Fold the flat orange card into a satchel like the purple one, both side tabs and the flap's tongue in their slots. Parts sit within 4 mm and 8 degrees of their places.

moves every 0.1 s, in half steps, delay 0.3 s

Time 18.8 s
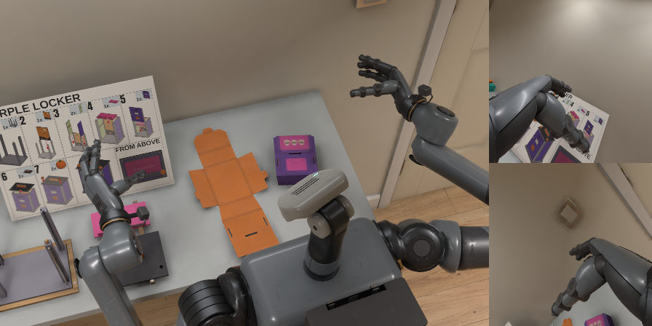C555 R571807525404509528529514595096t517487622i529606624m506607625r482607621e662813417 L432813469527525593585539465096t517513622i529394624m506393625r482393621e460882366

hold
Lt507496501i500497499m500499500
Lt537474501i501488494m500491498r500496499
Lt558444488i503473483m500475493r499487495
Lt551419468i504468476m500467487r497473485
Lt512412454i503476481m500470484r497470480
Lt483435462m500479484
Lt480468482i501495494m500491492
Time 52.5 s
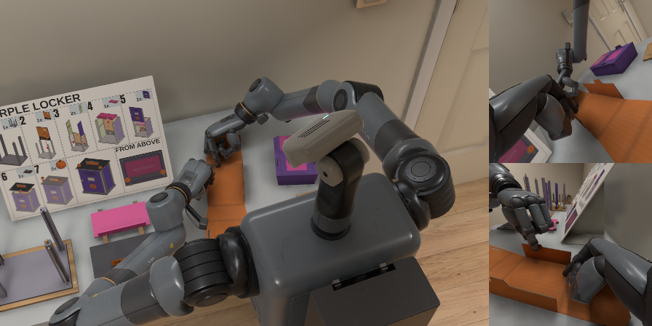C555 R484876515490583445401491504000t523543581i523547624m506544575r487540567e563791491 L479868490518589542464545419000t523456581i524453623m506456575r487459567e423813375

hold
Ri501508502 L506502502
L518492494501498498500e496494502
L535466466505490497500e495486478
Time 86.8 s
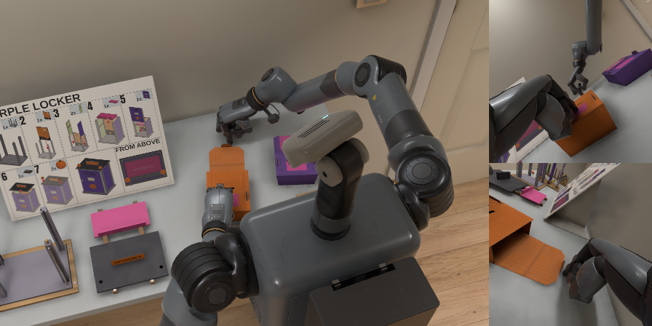C555 R493876533491599487400492505000t523544581i523547624m506544575r487540567e574777496 L490867477501577563500563423000t523456581i524452624m506456575r487459567e458832346

R483490496 Li500502499
R487496494502500501500
R492500491512500502500
R499502489521500499500 Li500499500
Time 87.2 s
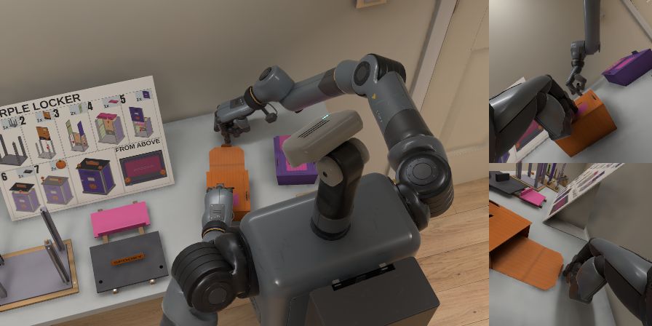C555 R491874532491599487400492505000t523544581i523547624m506544575r487540567e573776496 L490867477501577563500563423000t523456581i524452624m506456575r487459567e458832346

R500502484528500500500
R500504484531500499500 Li500499501
R498510483532500498500 Li500504499
R498512486534500499500
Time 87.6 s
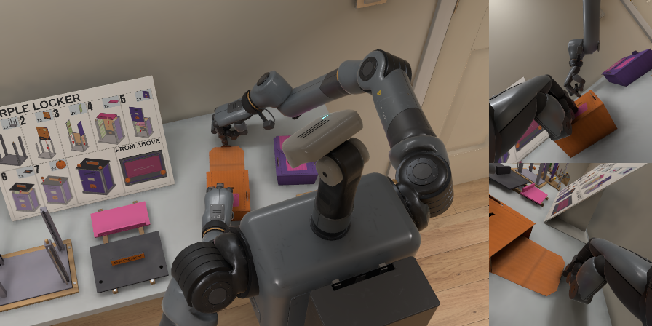C555 R489873530491600501400491504000t523544581i523547624m506544575r487540567e578774497 L490867477501577564500564423000t523456581i524451624m506456575r487459567e458832346

R499512489534500499500 Li500505498
R501510493532500498500i500502501
R501510496521500499500 Li500505498
hold
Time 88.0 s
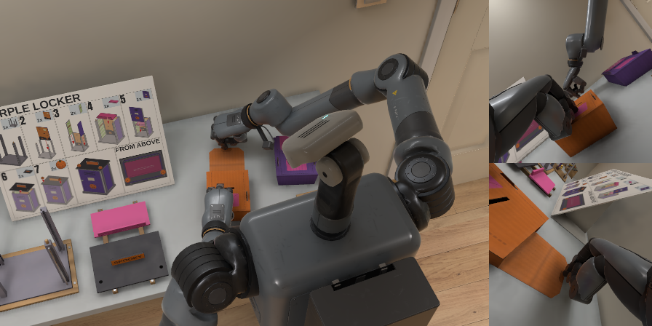C555 R489875528492597523400491502000t523544581i523547624m506544575r487540567e586778497 L490867477501577564500564423000t523456581i524452624m506456575r487459567e458832346

Ri500501500
Ri500501500
Ri500501500
hold
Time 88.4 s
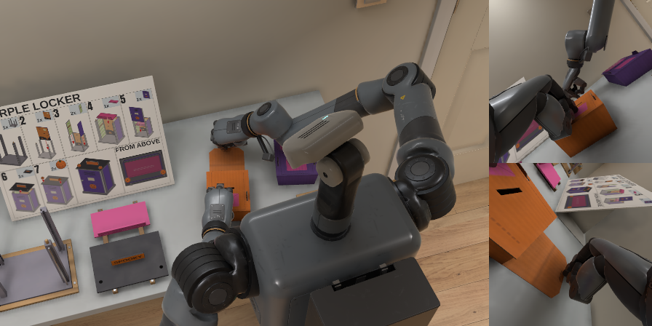C555 R489875527492593535400491501000t523544581i523547624m506544575r487540567e590784496 L490867477501577564500564423000t523456581i524452624m506456575r487459567e458832347

R500510503496500499500
R502506504490500500500i500502501
R503502505483500499500
R504498511474500500500 Li500506498
R502496517469500501500i500499500
R500494523467500499500
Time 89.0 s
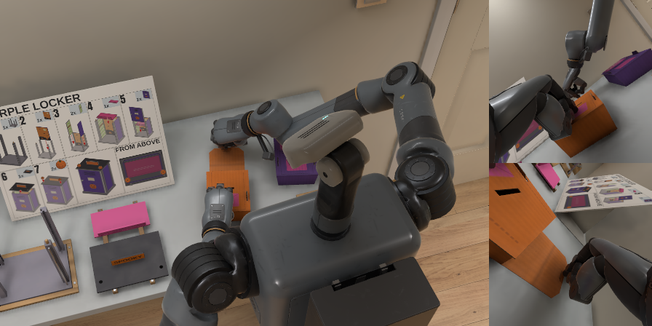C555 R490875527492594533400491501000t523544581i524548624m506544575r487540567e590783497 L490867477501577564500564423000t523456581i524452624m506456575r487459567e458832347

R500496526467500499500i500498499 Li500505498
R503500528466500501500
R509506528468500502500
R514512521476500501500i500499500
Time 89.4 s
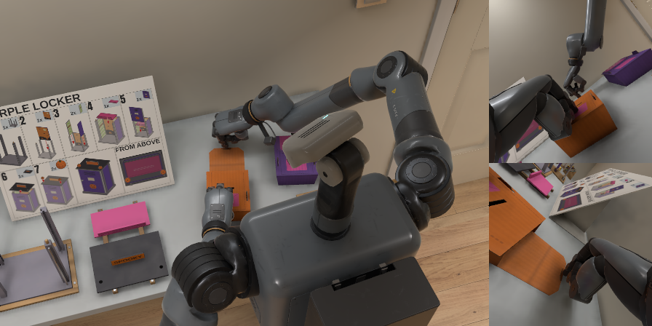C555 R490874529492599512400491503000t523544581i524548624m506544575r487540567e583775498 L490867477501577564500564423000t523456581i524453624m506456575r487459567e458832347

R513514513483500499500i500500501
R508510506
hold
hold
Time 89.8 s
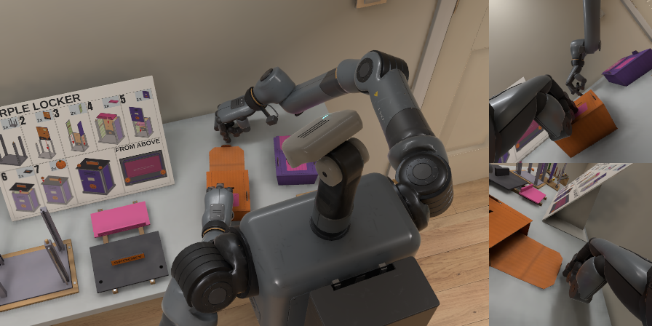C555 R492874534491599489401491505000t523544581i523547624m506544575r487540567e573776497 L490867477501577563500563423000t523456581i523453624m506456575r487459567e458832347

Li500504498
hold
R499502502
R502502501
R508504499
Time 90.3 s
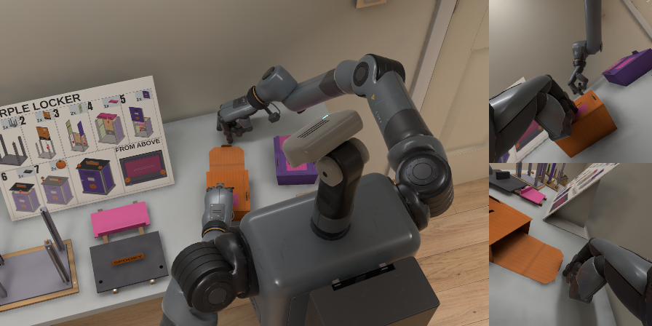C555 R493875534491599487400492505000t523544581i524548624m506544575r487540567e573776496 L490867477501577563500564423000t523457581i523453624m506456575r487459567e458832347

R517506495
R513506493
R506504489
R500500490
R498494493
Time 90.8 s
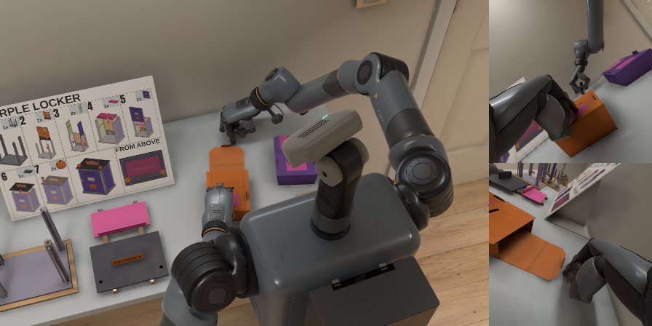C555 R495876533491599487400492505000t523544581i524548624m506544575r487540567e575776497 L490867477501577563500564423000t523457581i523453624m506456575r487459567e458832347

R499486494i500499500
R499480492
R500478487 Li500503499
R499480482i500498499
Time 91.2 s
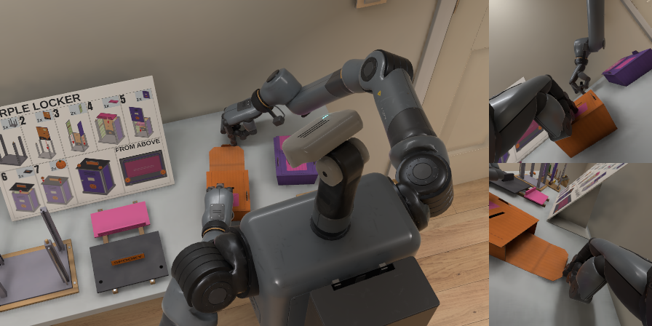C555 R496875531491599487400492505000t523544581i524548624m506544575r487540567e577774497 L490867477501577563500563423000t523457581i523453624m506456575r487459567e458832347

R499484479 Li500502499
R500488474i500498499 Li500503499
R501500470i500501500
R502514468i500501501
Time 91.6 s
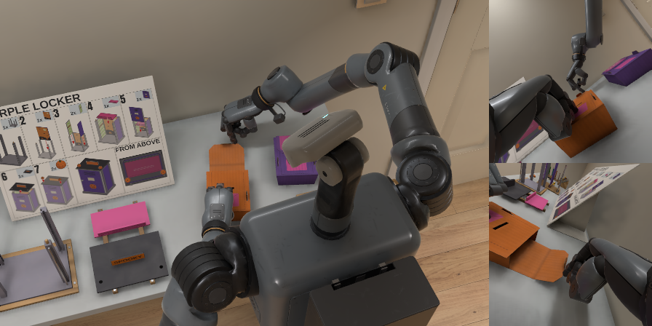C555 R496869529491599487401491506000t523544581i523547624m506544575r487540567e579769498 L490867477501577563500563423000t523456581i523453624m506456575r487459567e458832347

R501520473i500502501
R501526473i500502501
R499524479i500499500 Li500504498
R500518484
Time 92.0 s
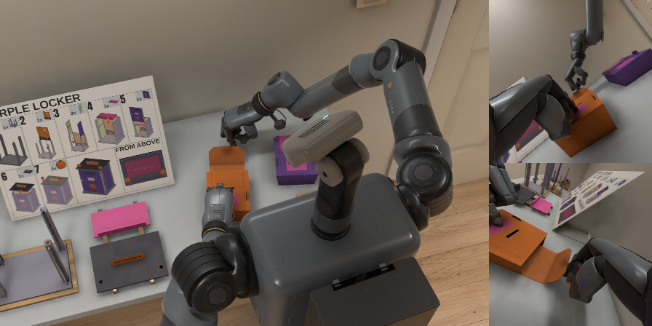C555 R496870522491599487400492505000t523544581i523547624m506544575r487540567e583768498 L490867477501577563500564423000t523456581i524452624m506456575r487459567e458832347

R499504492 Li500505498
R498488496i500499500 Li499507497
R499480494
R500476490 Li500506498
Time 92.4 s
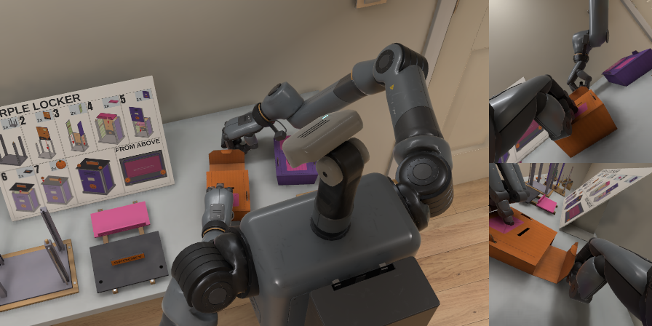C555 R496874518491599487400492505000t523544581i524548624m506544575r487540567e584770498 L490867477501577564500564423000t523456581i524452624m506456575r487459567e458832347

R500476484
R499476482i500499500
R500478477
R500482474
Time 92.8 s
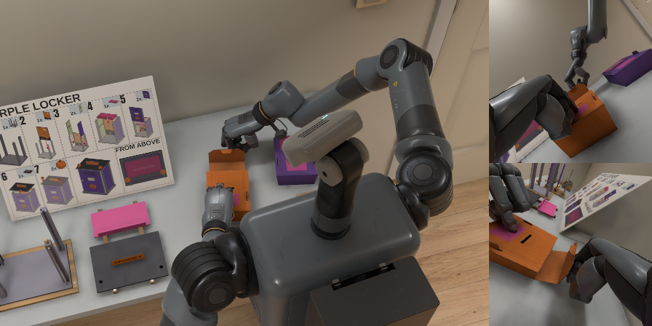C555 R496869516491599487400492505000t523544581i523547624m506544575r487540567e586766498 L490867477501577564500564423000t523456581i523453624m506456575r487459567e458832347

R500486474
R501488473
R500490474i500498499
R500492477
